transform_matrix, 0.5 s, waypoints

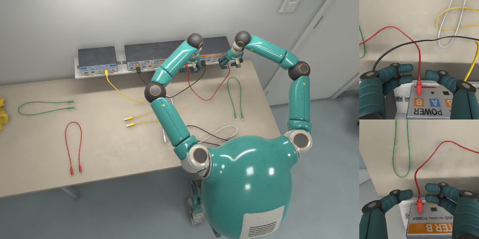R 597 -83 194, 10 0 -100, -2 100 0, 21, tips 0 -20 130, 12 19 130, -12 18 130. L 591 142 196, 4 -1 -100, 2 100 0, 21, tips 0 19 130, 12 -19 131, -12 -18 131. Base. Camera -224 472 1347, 42 -18 -89, -20 -97 10
right matrix: -0.995 -0.017 0.096 0.597 -0.017 1.000 -0.003 -0.083 -0.096 -0.004 -0.995 0.194; gripper: 0.021; thumb: 0.000 -0.020 0.130; index: 0.012 0.019 0.130; middle: -0.012 0.018 0.130
left matrix: -0.999 0.024 0.039 0.591 0.024 1.000 -0.006 0.142 -0.039 -0.005 -0.999 0.196; gripper: 0.021; thumb: 0.000 0.019 0.130; index: 0.012 -0.019 0.131; middle: -0.012 -0.018 0.131
base: 0.000 0.000 0.000

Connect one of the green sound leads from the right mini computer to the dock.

right matrix: -0.980 -0.182 0.086 0.508 -0.182 0.983 0.004 -0.085 -0.085 -0.012 -0.996 0.221; gripper: 0.022
left matrix: -0.961 0.253 0.108 0.499 0.256 0.966 0.020 0.131 -0.099 0.047 -0.994 0.221; index: 0.012 -0.018 0.130; middle: -0.012 -0.019 0.130
